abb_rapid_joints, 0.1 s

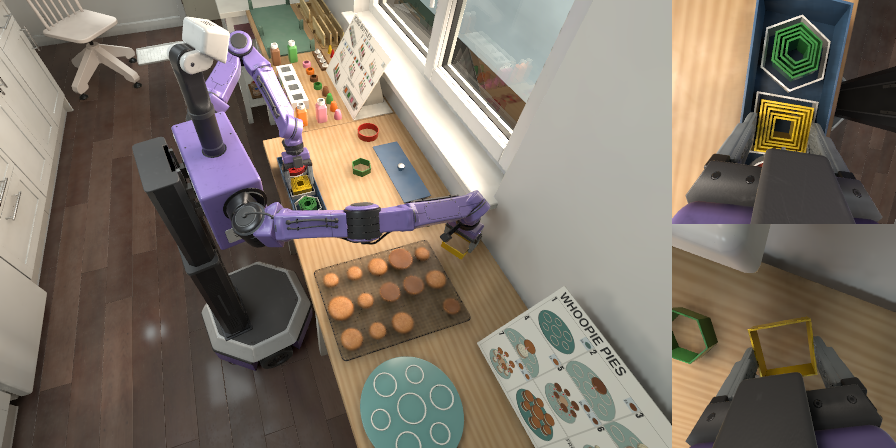R joints 110 37 37 45 -22 -79 -4, 666 -446 910, 17 6 -98, 35 -94 0, 79. L joints 125 40 51 137 -61 -49 -5, 314 48 889, -6 -34 -94, -99 17 0, 75. Torso joints 703. Base. Camera -15 -883 1928, 28 53 -80, 89 -46 0
T_ROB_R: MoveAbsJ [110.0,37.2,37.5,45.1,-22.5,-78.7,-4.5], vmax, fine, tool0;
T_ROB_R: g_MoveTo 78.9;
T_ROB_L: MoveAbsJ [124.9,39.6,51.4,136.9,-61.1,-48.8,-5.3], vmax, fine, tool0;
T_ROB_L: g_MoveTo 74.9;
Set_torso [703.2];
Set_base [0.0,0.0,0.0];

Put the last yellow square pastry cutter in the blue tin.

T_ROB_R: MoveAbsJ [122.9,41.4,34.3,63.5,-28.7,-76.9,7.5], vmax, fine, tool0;
T_ROB_R: g_MoveTo 65.8;
T_ROB_L: MoveAbsJ [126.7,40.6,52.6,137.4,-57.9,-50.5,-5.9], vmax, fine, tool0;
T_ROB_L: g_MoveTo 83.9;
Set_torso [702.4];
